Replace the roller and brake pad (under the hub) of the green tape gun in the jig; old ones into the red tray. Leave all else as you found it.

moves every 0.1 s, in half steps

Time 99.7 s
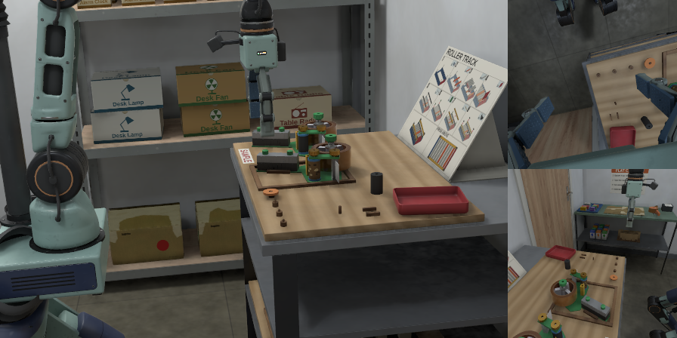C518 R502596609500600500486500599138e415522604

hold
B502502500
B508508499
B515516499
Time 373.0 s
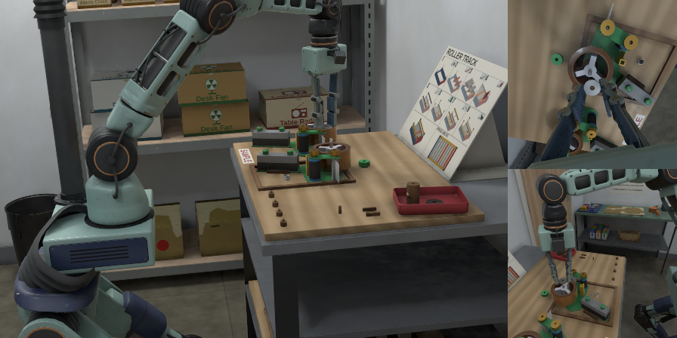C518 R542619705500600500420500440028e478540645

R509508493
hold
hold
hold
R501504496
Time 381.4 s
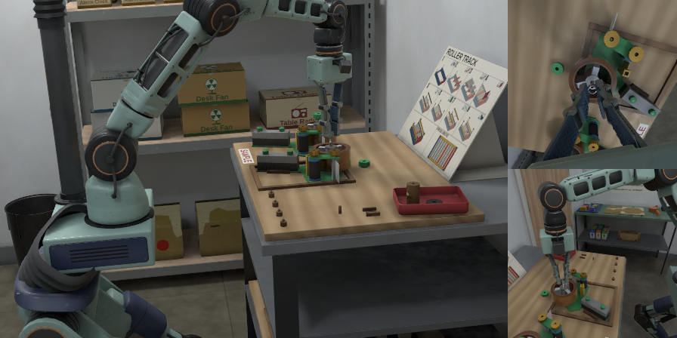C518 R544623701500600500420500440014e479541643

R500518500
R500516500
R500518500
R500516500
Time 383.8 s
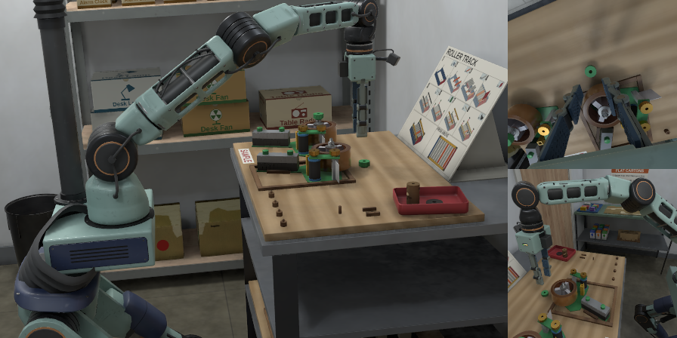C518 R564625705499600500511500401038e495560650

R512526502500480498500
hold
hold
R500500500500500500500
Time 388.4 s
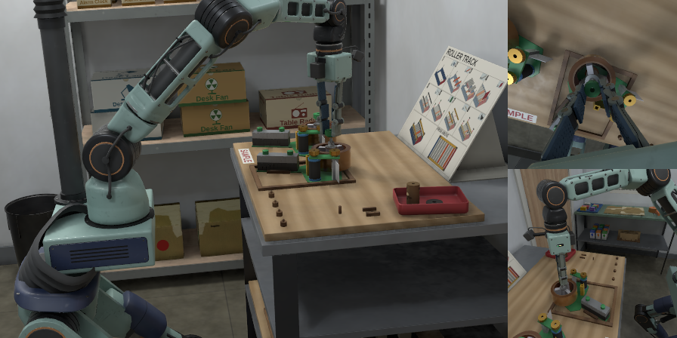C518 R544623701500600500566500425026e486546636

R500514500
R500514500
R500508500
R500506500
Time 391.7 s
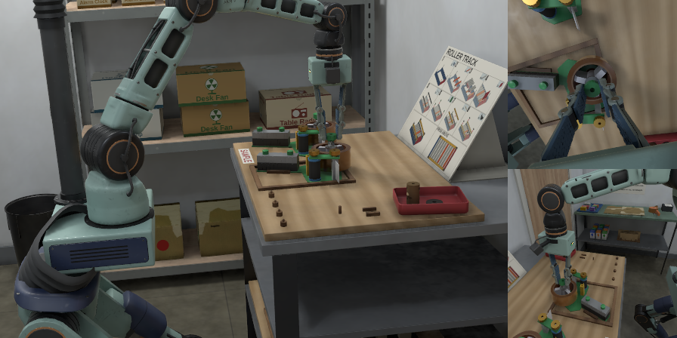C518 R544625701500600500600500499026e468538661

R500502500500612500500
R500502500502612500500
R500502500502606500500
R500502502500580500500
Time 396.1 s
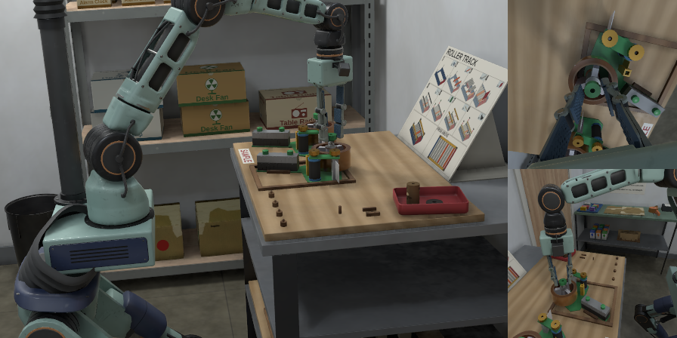C518 R545625701500600500418500442035e472539654

hold
R500500500500500500483
hold
hold
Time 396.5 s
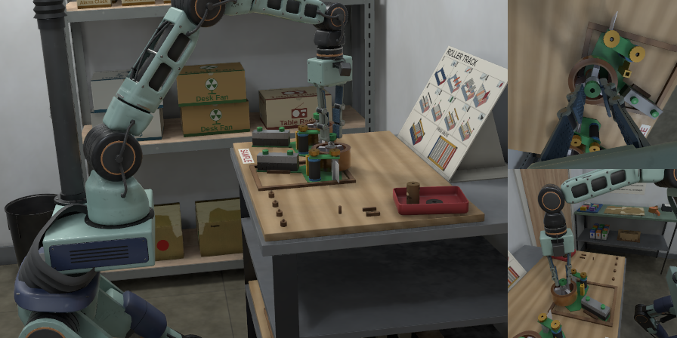C518 R545625701500600500419500441027e472539654

hold
hold
hold
R500500500500502500500
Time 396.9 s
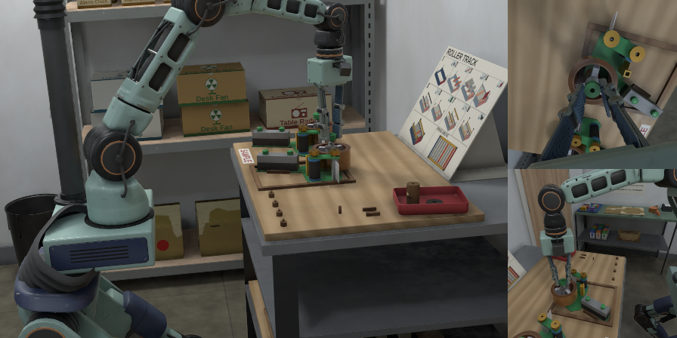C518 R545625701500600500419500442026e472539654

R500500500500534500500
R500500500500578500500
R500500500500604500500e485496522
R500500500500612500500
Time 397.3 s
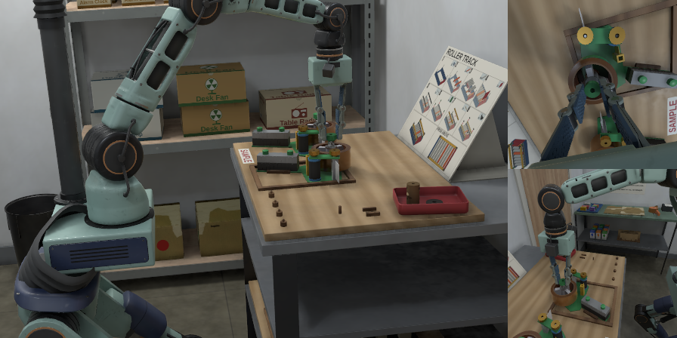C518 R544625701500600500400500497026e470538657

R500500502500610500500
R500500502500610500500
R500500502500610500500
R500500502502612500500
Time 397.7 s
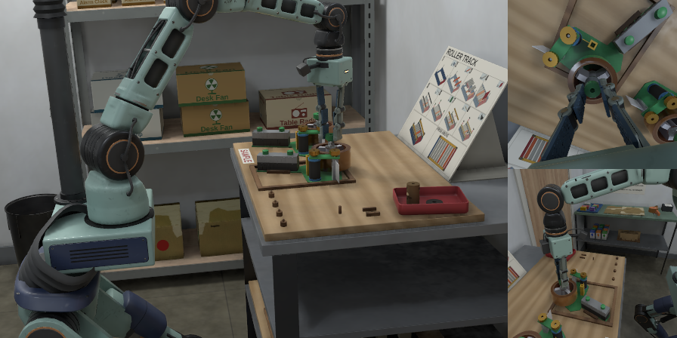C518 R544625701500600500423500564026e468538661

R500500500502612500500
R500500500500612500500
R500502500500612500500
R500502500502610500500
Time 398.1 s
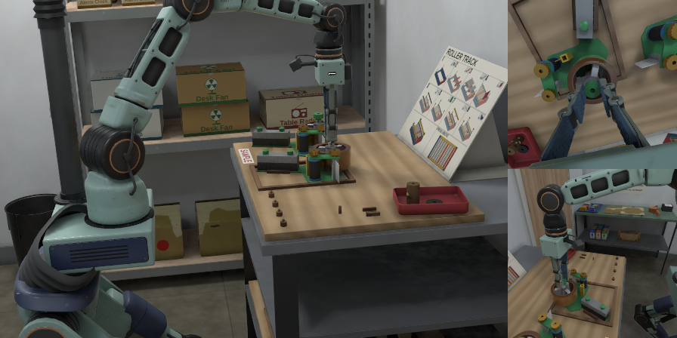C518 R544625701500600500506500600026e466538664

R500502500502612500500
R500502500502614500500
R500502500502610500500e489506524
R500502500502612500500
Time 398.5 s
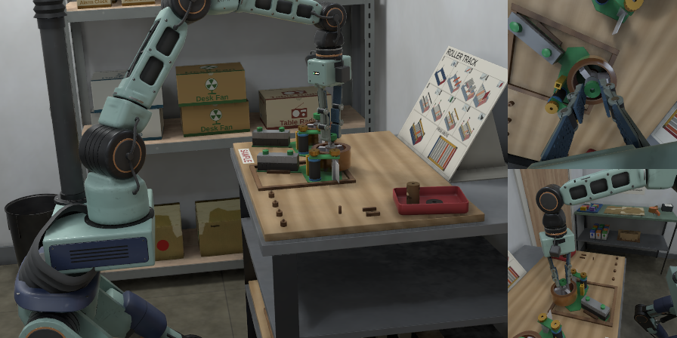C518 R544625701500600500578500562026e464540669

R500502500502612500500
R500502500500612500500
R500502500500612500500
R500502500500612500500
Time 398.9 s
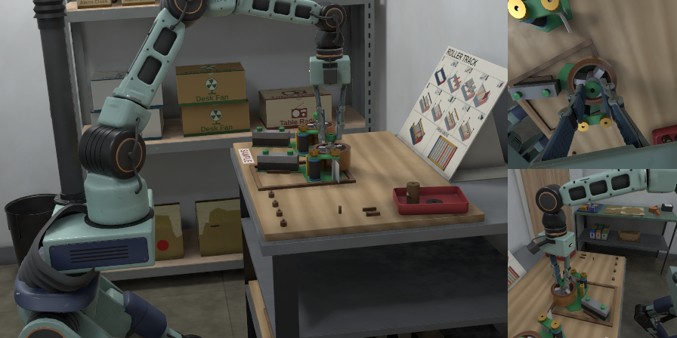C518 R545625701500600500599500483026e462541673

R498502500500610500500
R498502500500610500500
R498502500500610502500
R498502500500612502500
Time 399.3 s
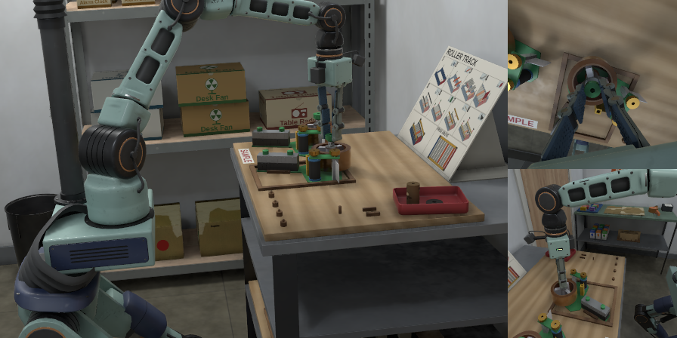C518 R545625701500600500554500416026e460543678

R498502500500580502500
R498502500500534500500
hold
hold
R498502500500498502510
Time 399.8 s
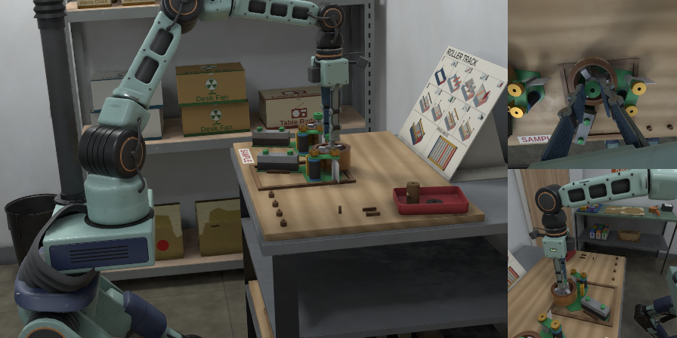C518 R545625701501600500531500405026e460544680

R498502500500498502508
hold
hold
hold
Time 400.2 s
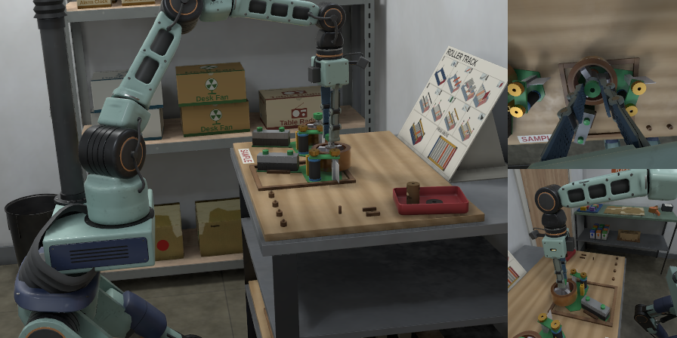C518 R544625701500600500531500405030e460544680

hold
R500500500500498500500
R500500500500466500500e500498498
R500500500500422500500
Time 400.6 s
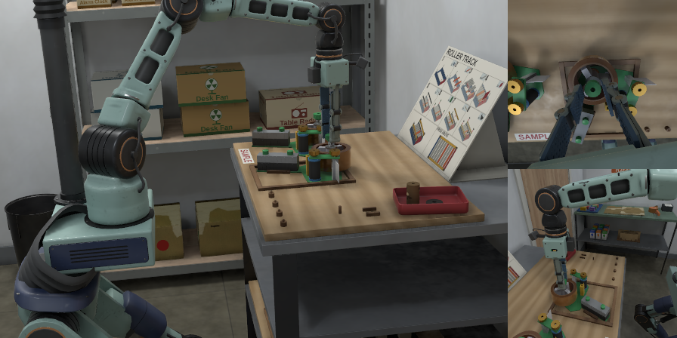C518 R544625702500600500540500408034e460544680

R502500498500396500500
R502498500502388500500
R500498500502388500500
R500500500500388498500
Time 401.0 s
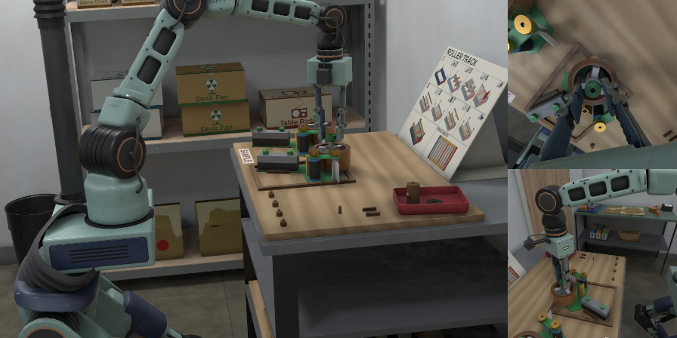C518 R544625701500600500594500467034e462542675

R500500500500390498500
R500500500500388500500
R500498500500388500500
R500500500500390500500
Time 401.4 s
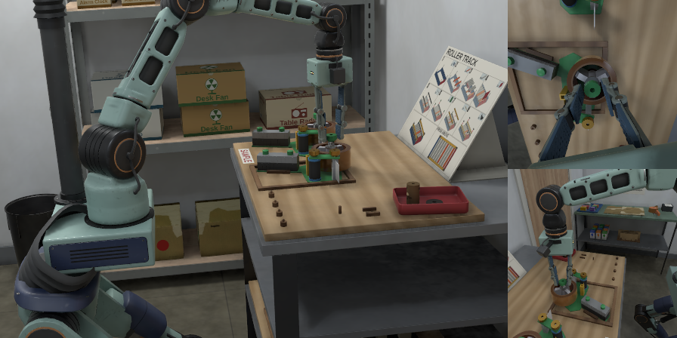C518 R544625701500600500589500546034e464540670

R500500500500388500500
R502500500500388500500
R500498500500390500500e504498487
R500500500500388500500
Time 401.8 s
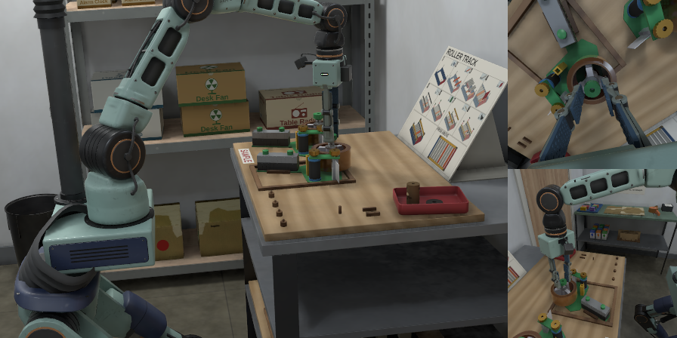C518 R545625701500600500535500594034e466539666

R500500500500388500500
R500500500500388500500
R500500500500390498500
R500500500500388498500
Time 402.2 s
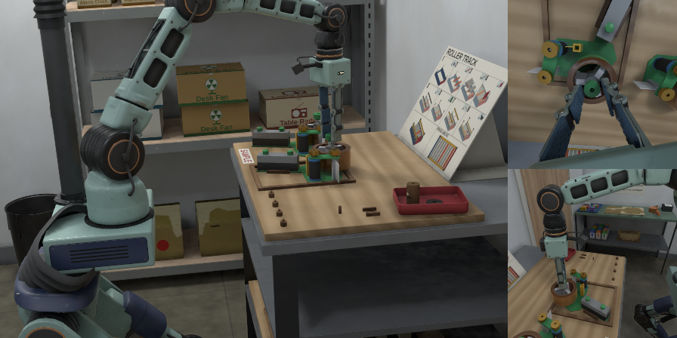C518 R545625701500600500445500584034e467538662

R500500498500388500500
R500500500500386500500
R500500500500386500500
R500500500500390500500
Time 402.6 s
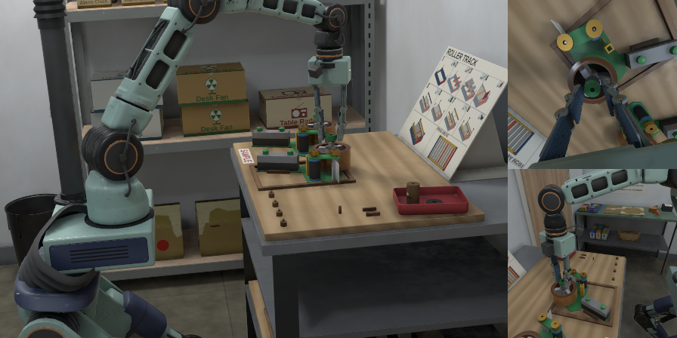C518 R545625701500600500401500515034e470538658

R500500500500390500500
R500500500500390498500
R500500500500422498500
R500500500500468500500
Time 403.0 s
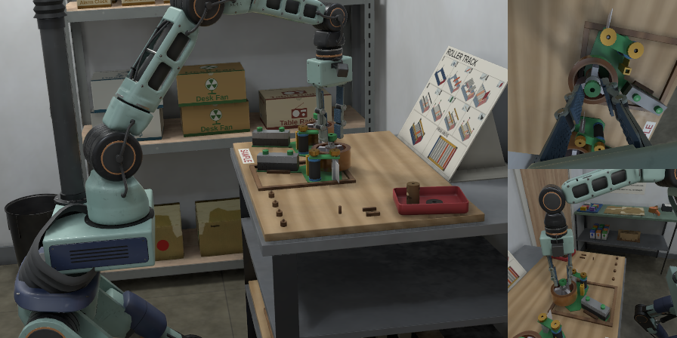C518 R545625701500600500417500444034e472538654

hold
R500500500500500500483
hold
hold
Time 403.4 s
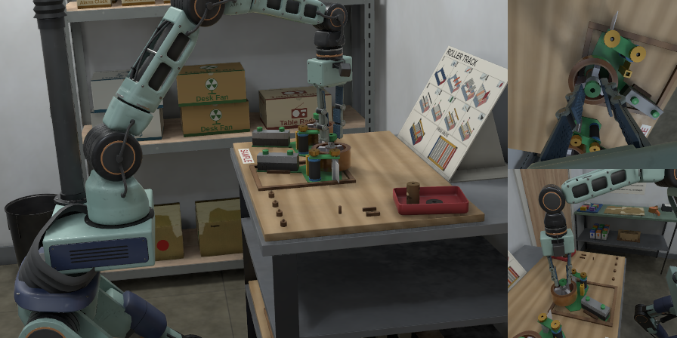C518 R545625701500600500419500441027e472538654

hold
hold
hold
R500500500500502500500
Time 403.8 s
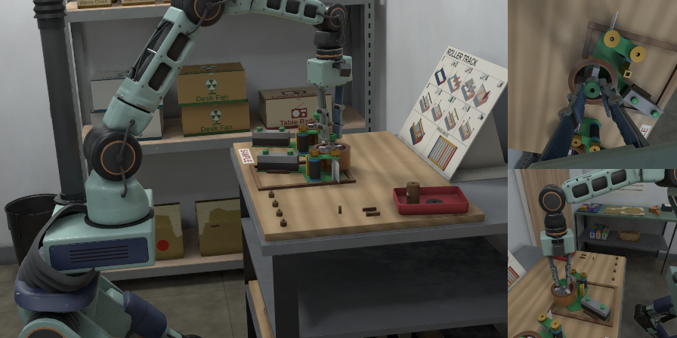C518 R545625701500600500419500441026e472538654

R500500500500534500500
R500500500500578500500
R500500500500604500500
R500500500500612502500e487500524
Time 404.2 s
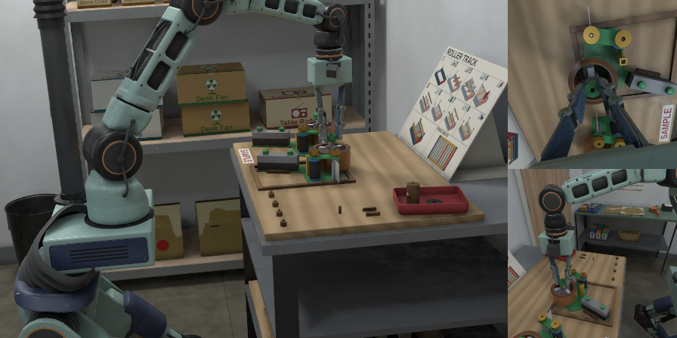C518 R545625701500600500401500485026e470538656

R500500500500612502500
R500500500500610500500
R500500500500610500500
R500502500500612502500
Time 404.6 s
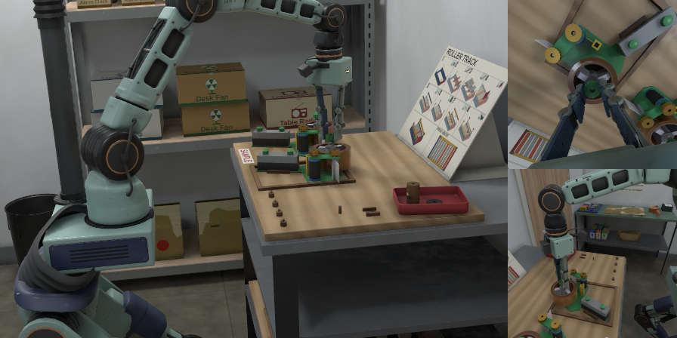C518 R544625701500600500423500564026e468538661

R500502500500610502500
R500502500500612502500
R500502500502612500500
R500502500502610500500
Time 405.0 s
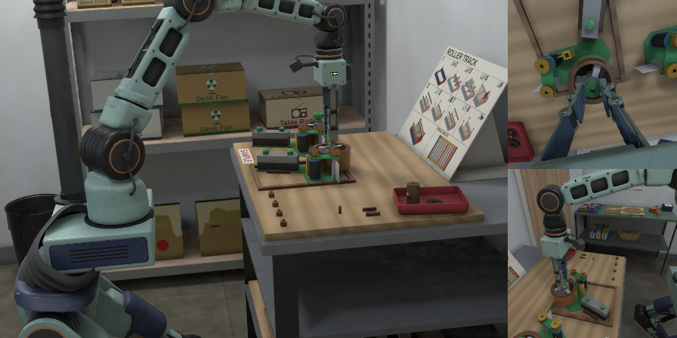C518 R544625701500600500497500600026e466539665

R500502500502610502500
R500502500502612502500
R500502500500612500500
R500502500500610500500
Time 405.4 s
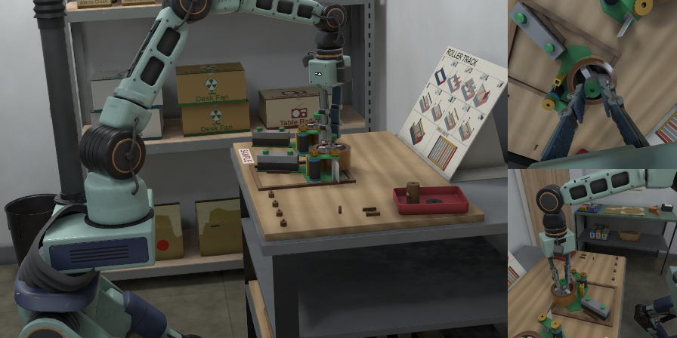C518 R544625701500600500571500570026e464540668

R498502500500612500500e487506526
R498502498500612500500
R498502498500610500500
R498502498500612500500
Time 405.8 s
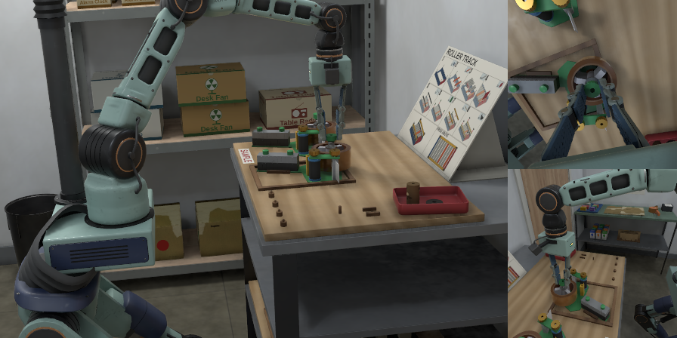C518 R545625701500600500600500494026e462541673

R498502498500610500500
R498502498500610502500
R498502500500614502500
R498502500500610502500
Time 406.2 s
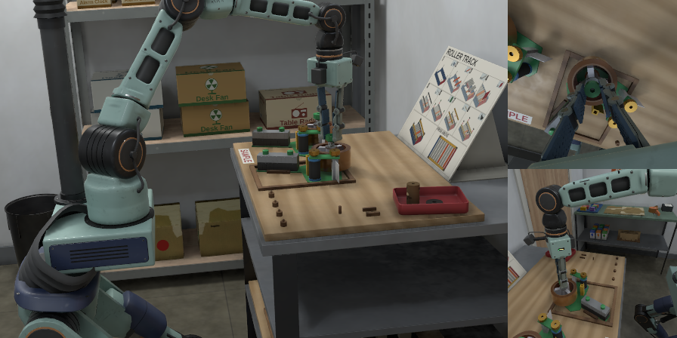C518 R545625701500600500562500421026e460543678

R496502501500576502500
R496502501500534502500
hold
hold
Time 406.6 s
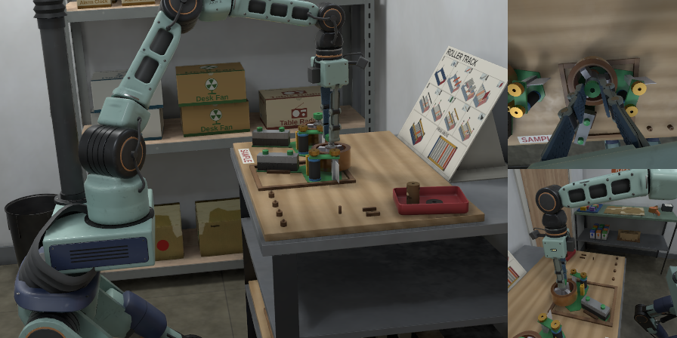C518 R545625701501600500531500405026e459544680

R498502500500498502510
R498502500500498502509
hold
hold
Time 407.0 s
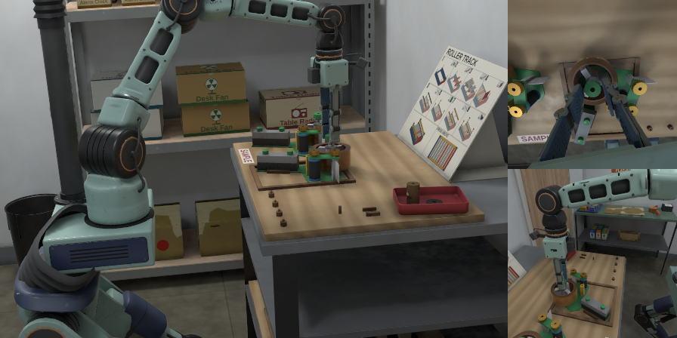C518 R544626701500600500531500405035e460544680

R500500500500498500500
R500500500500466500500e500498498
R500500500500422500500
R500500500500396500500
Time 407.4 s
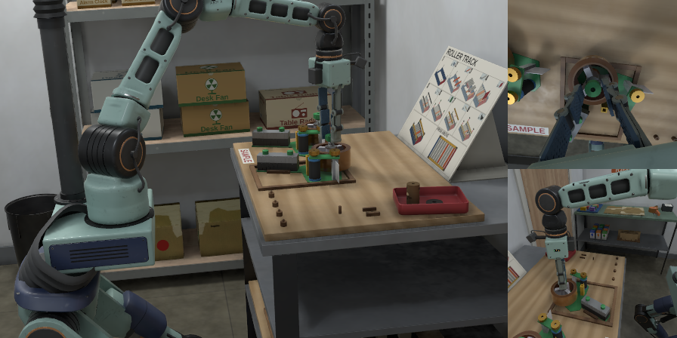C518 R544626701500600500557500418035e460543679

R500498500500390498500
R500498500500388498500
R500500500500390500500
R502500500500388500500
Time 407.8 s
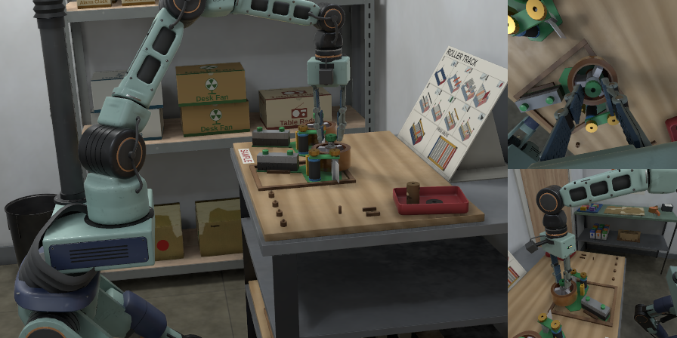C518 R544626701500600500599500486035e462541674

R502500500500388500500
R500500498500390500500
R500500500500390500500
R500500500500390500500
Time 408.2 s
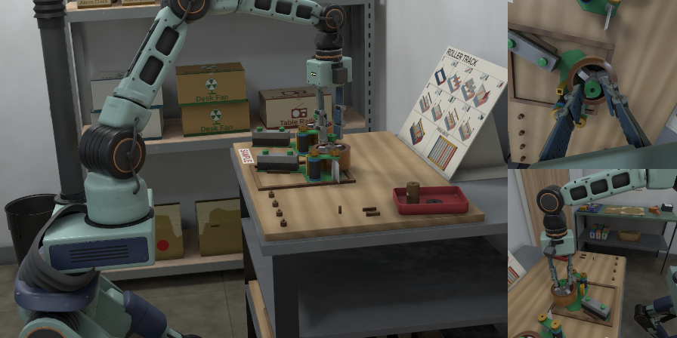C518 R544626701500600500577500563035e464539669

R500500500500386500500
R500500500500390500500e506498485
R500500500500388500500
R500500500500390500500
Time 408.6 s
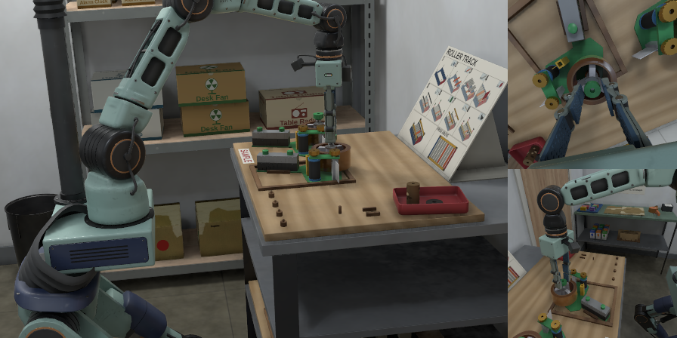C518 R544626701500600500515500599035e466539665

R500498500500388500500
R500500500500388500500
R500500500500390500500
R500500500500388498500
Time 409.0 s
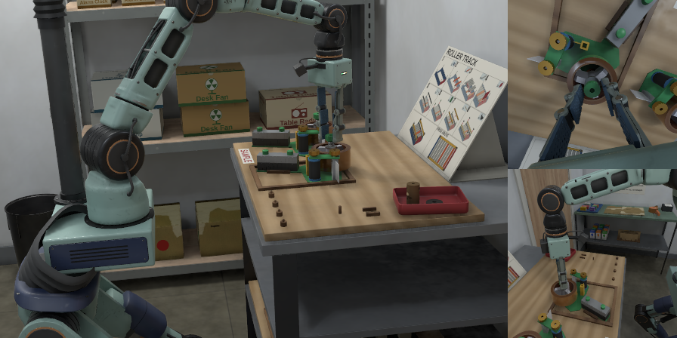C518 R544626701500600500429500570035e468538661

R500500500500388498500
R500500500500388500500
R502500500500390500500
R500500500500390500500
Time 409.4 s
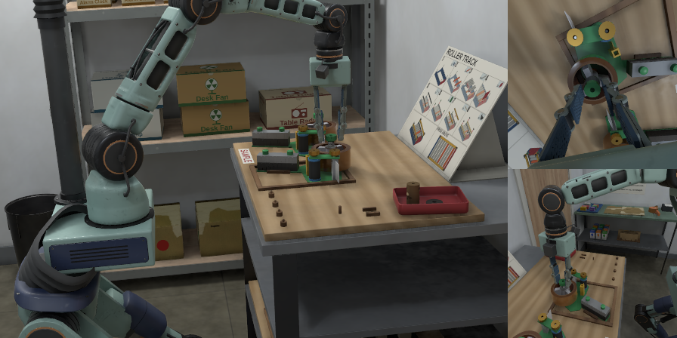C518 R544626701500600500400500504035e470538657

R500500500500388498500
R500500500500390498500e505500489
R500500498498390500500
R500500500498388500500
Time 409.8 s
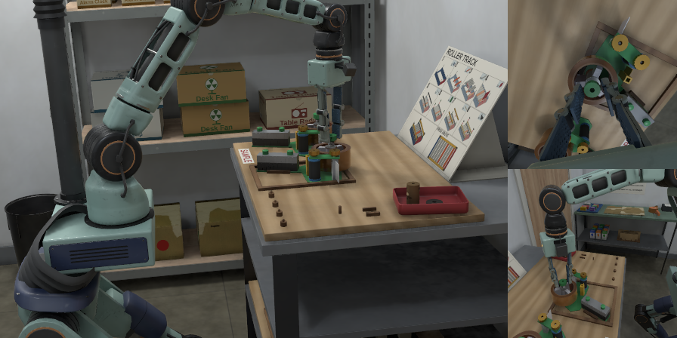C518 R544625701500600500438500421035e472539654

R500500500500390500500
R500500500500390500500
R500500500500390500500
R500500500500420500500
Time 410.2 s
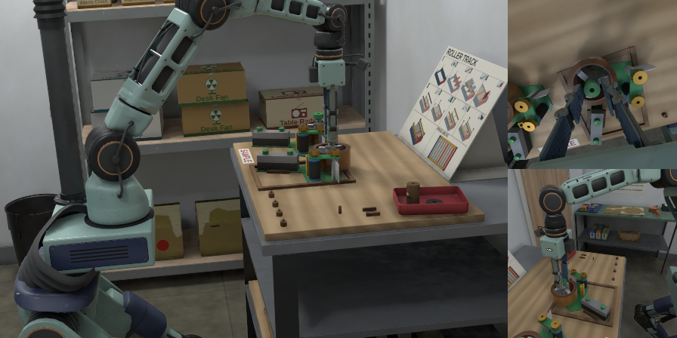C518 R544626701500600500506500400035e475539650

R500500500500468500500
R500500500
R502500500500502500483
hold
